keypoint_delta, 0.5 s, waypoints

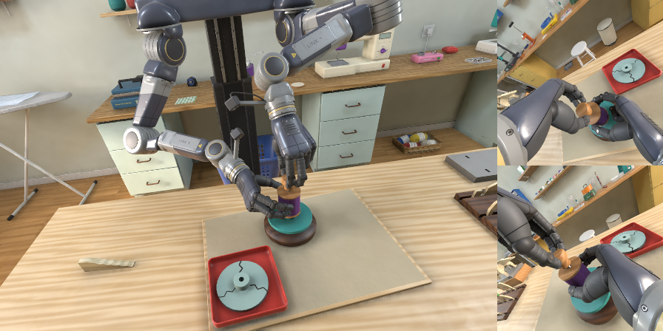R 49 438 470, 92 34 -19, -20 0 -98, 46, tips 16 16 124, 25 77 125, 6 77 125, -10 43 56, -22 41 51. L 53 367 469, 0 100 0, -31 0 95, 25, tips 16 -26 124, 24 -66 125, 5 -66 125, -10 -41 57, -21 -40 52. Base. Camera 542, -6 57 82, 99 11 0

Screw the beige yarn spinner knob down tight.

R500502499498501486504502515t500530492i498485497m500485496r500500500l500500500 L500500499529501483471501516t499484496i499508498m500507497r500498498l500498498 B500500500
